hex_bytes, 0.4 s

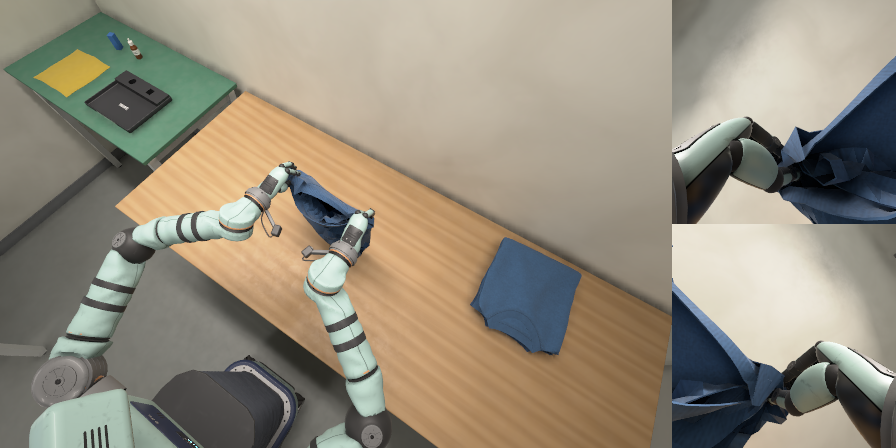R 81 650 330, 43 64 64, 35 -77 54, 0, tips 12 30 104, 18 39 104, 3 41 106. L -99 651 452, 43 64 64, -36 77 -53, 1, tips 13 -29 104, 18 -43 106, 3 -43 107. Base. Camera 1048, 1 90 43, 100 -1 0

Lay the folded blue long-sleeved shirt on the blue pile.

7FB8007FF800800800FFF8008008008008008008008008008058007FE800800800FFF80080080080080080080080080099832A801
